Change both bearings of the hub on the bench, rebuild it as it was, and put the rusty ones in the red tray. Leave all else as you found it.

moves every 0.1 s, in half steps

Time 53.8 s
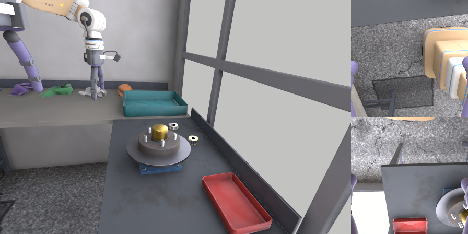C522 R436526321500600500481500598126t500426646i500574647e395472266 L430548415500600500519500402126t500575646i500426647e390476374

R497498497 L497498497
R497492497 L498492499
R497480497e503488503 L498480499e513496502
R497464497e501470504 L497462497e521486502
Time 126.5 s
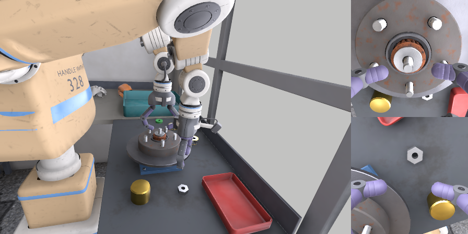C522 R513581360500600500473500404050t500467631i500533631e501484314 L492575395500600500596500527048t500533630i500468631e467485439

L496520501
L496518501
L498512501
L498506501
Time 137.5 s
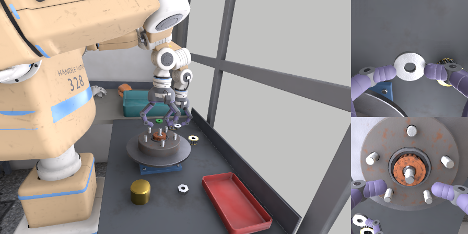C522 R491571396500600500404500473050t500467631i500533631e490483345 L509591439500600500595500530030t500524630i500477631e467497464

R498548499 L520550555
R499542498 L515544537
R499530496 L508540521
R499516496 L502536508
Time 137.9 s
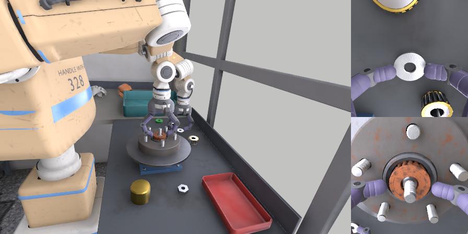C522 R491581396500600500404500473050t500467631i500533631e492489346 L513603450500600500595500530030t500524630i500477631e467505465

L498532501
R497500497i500500501 L498516499
R497500497 L498504499500498500500
Rt500500501
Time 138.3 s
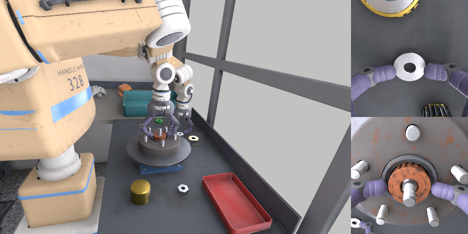C522 R491582396500600500404500473049t500467631i500532631e492490346 L514607451500600500595500531030t500524630i500477631e468508464

hold
Rt500505500i500495500 Lt500494498i500510496
Lt500498499i500504499
Rt500504499 L498498499t500501500i500499500
Rt500500499i500496499 Lt500503500i500497500
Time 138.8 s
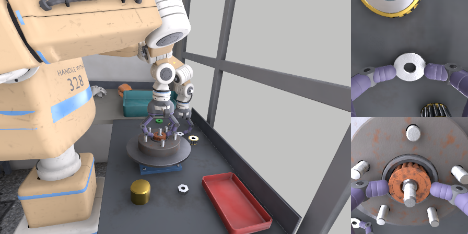C522 R491582396500600500404500473044t500469631i500530631e492490346 L514607451500600500595500531031t500524630i500477631e468508464

Rt500505498i500488495 L497494497t500506501i500494500
Rt500511496i500480491 L495480497t500510501i500489500
Rt500512496i500479491 L495460497t500506500i500492500
Rt500514495i500478491 L494434493i500496500
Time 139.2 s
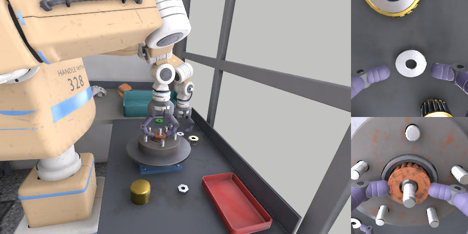C522 R491582396500600500404500473041t500470630i500528629e492490346 L513604451500600500595500531048t500533631i500469631e467505465

L490414486500502500500
R499494496 L481400476500504500500
R499488496 L474400468501506502500
R499480496 L473400464501506502500
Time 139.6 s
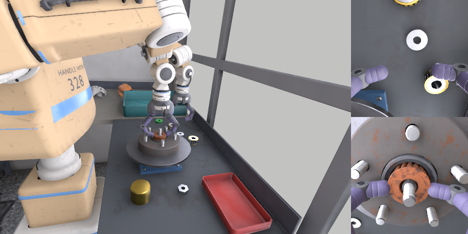C522 R491582396500600500404500473041t500471630i500528630e492489346 L511585447501600500596499529049t500533630i500468631e465492468

R499472496 L473410466501506502500
R499468498 L478430473
R499468498 L484452480501504502500
R498476499 L490476488
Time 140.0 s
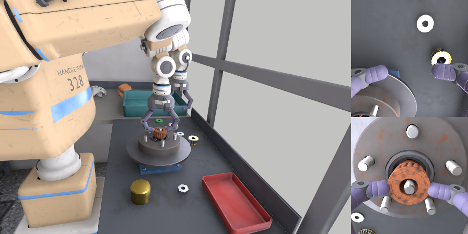C522 R491576396500600500404500473041t500470630i500528630e491486345 L506571442500600500597500526049t500533630i500468631e462483468

hold
hold
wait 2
R497498497 L497496497
R498498494 L496496495
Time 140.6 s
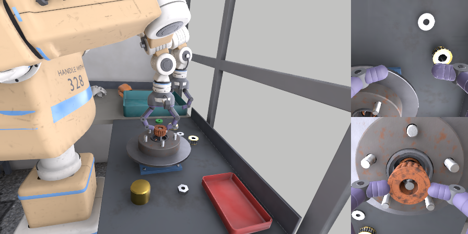C522 R491575396500600500404500473041t500470630i500528630e491485345 L506570441500600500597500525049t500533630i500468631e462482467

R498498494
hold
hold
R497478497t500513495i500480493
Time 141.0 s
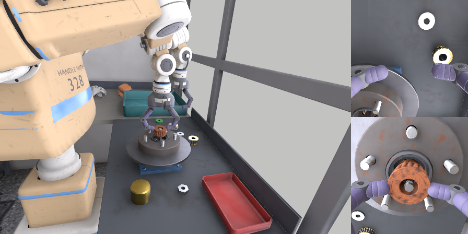C522 R491575396500600500404500473041t500470630i500528630e491485345 L506570441500600500597500525049t500533630i500468631e462482467

R497458497t500512495i500482493
R497442497t500511495i500483494
R504446493500504500500t500510496i500484494e485460492
R530470468500516500500i500485495e501470475
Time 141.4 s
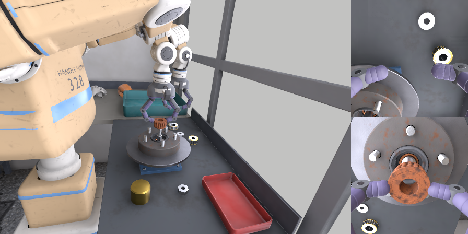C522 R491566395500600500403500474041t500470630i500528630e489479343 L506570441500600500597500525049t500533630i500468631e462483467

R560500441500526500500t500509496e524494453
R578520423500530500500i500486495e538514439
R584530417500532500500e538524439
R582534418500532500500
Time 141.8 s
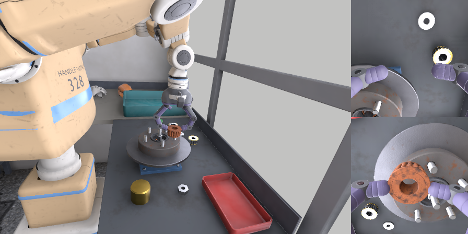C522 R506569382500600500400500494041t500470630i500528631e496480331 L506570441500600500597500525049t500533630i500468631e462483467

R579534421499534498500t500509497
R578536423499534498500
R576538426500532500500 L498498499
R577538428500532500500
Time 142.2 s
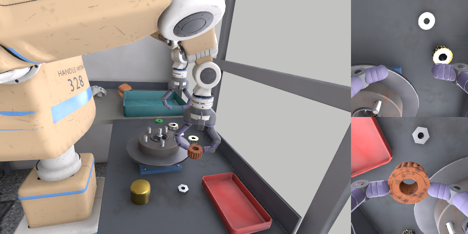C522 R523578366499600500402499518041t500470630i500528631e501486320 L506570441500600500597500525049t500533630i500468631e462482467

R575538428499532498500
R574538426499532498500
R574538426499532498500
R572536431499530498500
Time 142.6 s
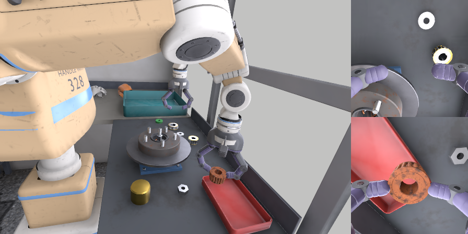C522 R539586351499600500408499540041t500470630i500528631e504494314 L506570441500600500597500525049t500533630i500468631e462483467

R567534437499530498500
R551524452499524498500
R534516465499516498500
R514506483
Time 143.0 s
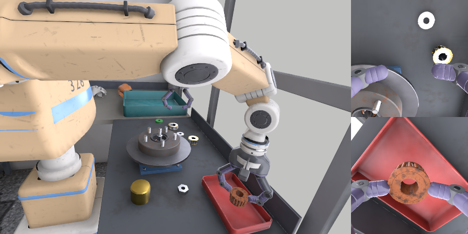C522 R550593340499600500416499555041t500470630i500528631e505501315 L506570440500600500597500525049t500533630i500468631e462483467

R503498495499502498500
hold
hold
hold
hold
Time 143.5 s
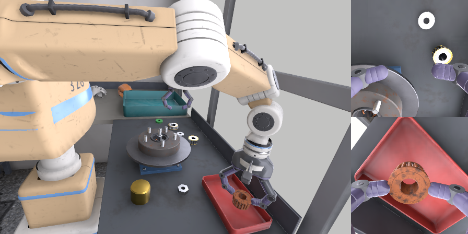C522 R551593339500600500417500555041t500470630i500528631e505502315 L506570441500600500597500525049t500533630i500468631e462483467

R492496502
hold
hold
hold
R494508500
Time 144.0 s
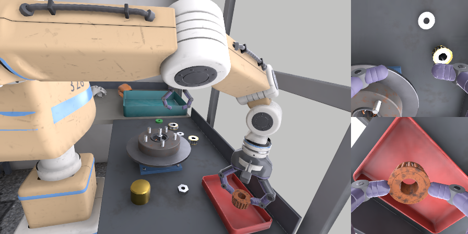C522 R551593340500600500417500555041t500470630i500528631e505502315 L506570440500600500597500525049t500533630i500468631e462483467

R494520500
R496532499
R498534499e497546520
R496534499
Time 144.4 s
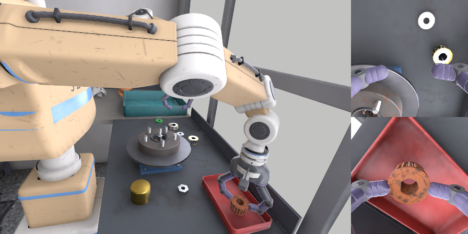C522 R551599340500600500417500555041t500470630i500528631e505507317 L506570441500600500597500525049t500533630i500468631e462482467

R494526500
R494514500
hold
hold
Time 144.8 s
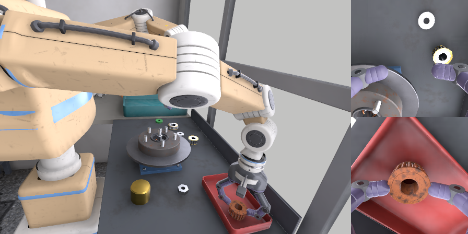C522 R551603340500600500417500555041t500470630i500528631e505511318 L506570441500600500597500525049t500533630i500468631e462482467

Rt500504499i500493498 L492496481495500497500t500503507i500488516
Rt500501500i500499500 L488494460491500496500t500519516i500478516
Rt500498500i500502500 L482492432486500496500t500528515i500467513
R495494497t500496501i500504500 L479490412482500495500t500536508i500473504
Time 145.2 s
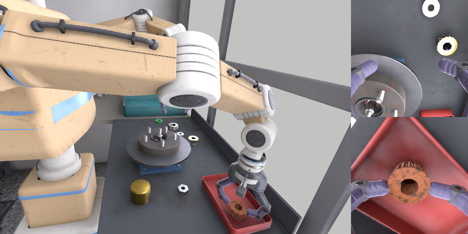C522 R551603340500600500417500555043t500469630i500529631e505511318 L505570435501600496597500525075t500544642i500452645e462483468

R495478497t500494504i500506504 L476488397477500494500t500523502i500479500
R494458500i500506505 L474488389476500495500t500514499
R486440502t500498503i500504504 L472488389476500495500
R478432504500498500500i500500501 L471488386476500495500t500502500
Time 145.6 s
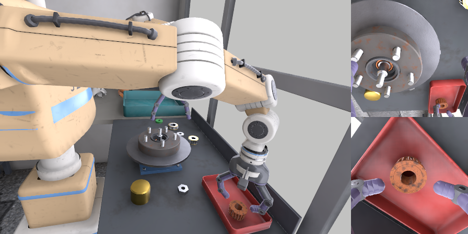C522 R551598340500600500417500555056t500463634i500536635e505505315 L501568413505598481597500525126t500573646i500426647e463486467

R462442511506486500500t500501500 L475490393476500495500
R445454518515472500500i500499499 L477490400477500494500
R424456526520462498500 L481492422482500495500
R410450533522456496500 L486492446487500498500
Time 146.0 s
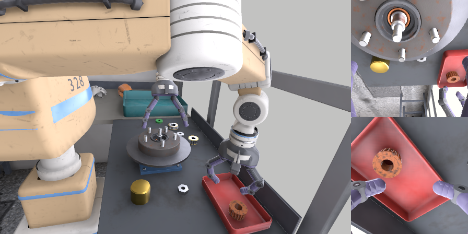C522 R543587343501600506410498544054t500464634i500535635e505497301 L496566391509594466597500525126t500575646i500426647e466490462

R402448535522454498500e485470434 L490496474
R400448537522452498500
R402450537523454500500
R403450539523454500500
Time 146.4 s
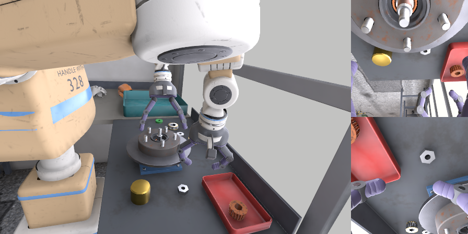C522 R521576351499597524400497509054t500464634i500535635e501492287 L495566386509592462597500525126t500574646i500426647e466491461

R404452536523454500500
R412456534520458498500 L496496501499500498500
R431464527516466499500
R452474520511476501500
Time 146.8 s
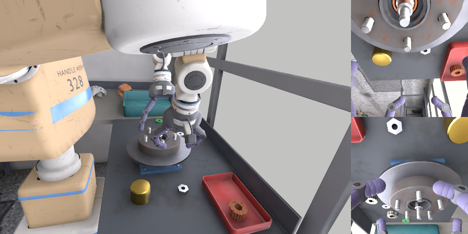C522 R504567358493593536402500480054t500464634i500535635e498490281 L495566386510592462597500525126t500574646i500426647e466491461

R472486512 L499498502
R489494505502496501500
hold
hold
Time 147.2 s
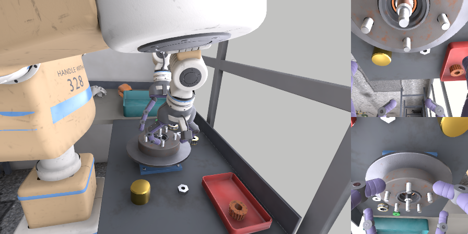C522 R501566360490592538403500475054t500464634i500535635e498490281 L495566386510592462597500525126t500574646i500426647e466491461

hold
hold
L499498504
R499498502 L497498505
hold
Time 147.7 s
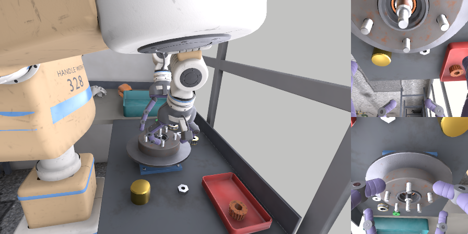C522 R501566360490592538403500475054t500464634i500535635e498490281 L495566386510592462597500525126t500574646i500426647e466491462

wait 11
Rt500498502i500502502
Rt500490508i500510508
Rt500476512i500524512
Rt500470510i500533510
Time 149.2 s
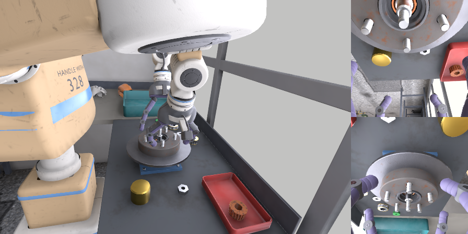C522 R501566360490592538403500475087t500448645i500551645e498490281 L495566386510592462597500525126t500574646i500426647e466491462

Rt500475505i500528505
Rt500483500i500516500
hold
hold
